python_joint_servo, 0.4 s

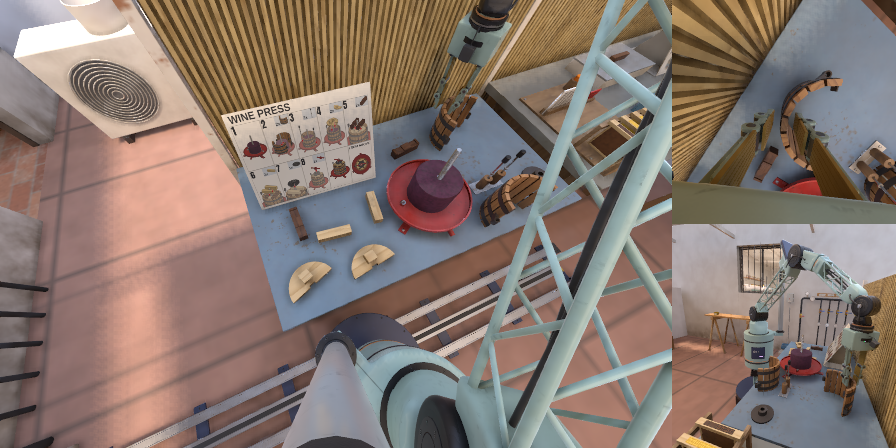R joints -31 49 76 0 55 26, 826 483 879, 0 0 -100, 10 -100 0, 40. Torso joints 37. Base. Head 45 66. Camera 22 252 1443, 29 29 -91, 70 -71 0
arm.servo_j([-0.546, 0.863, 1.327, -0.002, 0.954, 0.448])
arm.gripper.move(0.040)
torso.move(0.037)
base.move(0.000, 0.000, 0.000)
head.move(0.779, 1.149)

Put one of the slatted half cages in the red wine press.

arm.servo_j([-0.546, 0.862, 1.329, -0.002, 0.953, 0.457])
arm.gripper.move(0.001)
